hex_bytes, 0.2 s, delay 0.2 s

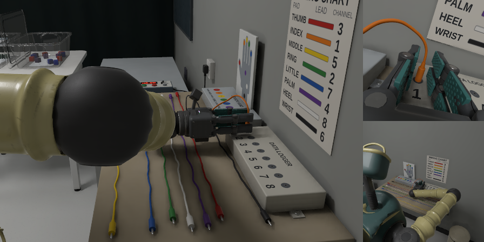R 161 347 840, 99 0 12, 12 0 -99, 24. Base. Camera 1219, 0 38 92, 100 0 0

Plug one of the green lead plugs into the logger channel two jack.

80D8027D6800800800CAA800800800
